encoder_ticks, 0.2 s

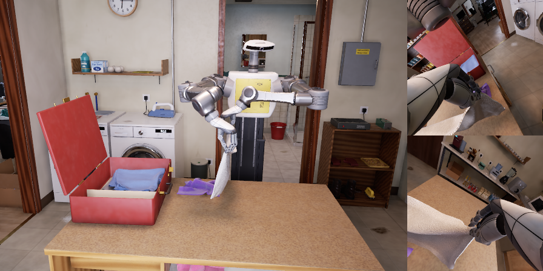R joints 81 39 -62 57 111 -72 -50, 791 -148 298, 0 0 -100, 18 98 0, 0, tips 19 51 131, 28 63 136, 6 60 135, -11 55 131. L joints 82 31 -73 121 70 -57 26, 471 -146 297, 0 0 -100, -10 99 0, 0, tips 19 -52 131, 25 -60 135, 5 -58 134, -11 -52 130. Torso joints 804. Base. Camera 2141 -136 729, -96 -8 -27, -9 100 1
2967,2496,1347,2697,3313,1234,1478,0,19,51,131,28,63,136,6,60,135,-11,55,131,2980,2401,1218,3429,2850,1403,2348,0,19,-52,131,25,-60,135,5,-58,134,-11,-52,130,804,0,0,2048

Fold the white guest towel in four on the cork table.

2966,2497,1346,2705,3311,1237,1484,0,23,83,111,21,39,125,5,47,129,-11,55,131,2977,2405,1217,3438,2845,1402,2353,0,23,-83,112,21,-36,123,5,-49,129,-11,-52,131,804,0,0,2048
